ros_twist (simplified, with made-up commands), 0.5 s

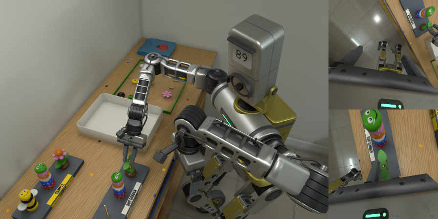R 473 -111 126, 32 39 -86, 77 -64 0, 24. L 358 186 400, 0 0 -100, 0 -100 0, 110. Base. Camera 563 589 1069, -24 -69 -69, -95 33 1

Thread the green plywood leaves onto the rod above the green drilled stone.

right_twist: {linear: {x: 0.000, y: 0.000, z: -0.083}, angular: {x: 0.00, y: 0.00, z: 0.00}}
right_gripper: {position: 0.016}
left_twist: {linear: {x: 0.000, y: 0.000, z: 0.000}, angular: {x: 0.00, y: 0.00, z: 0.00}}
left_gripper: {position: 0.110}
cmd_vel: {linear: {x: 0.000, y: 0.000}, angular: {z: 0.000}}
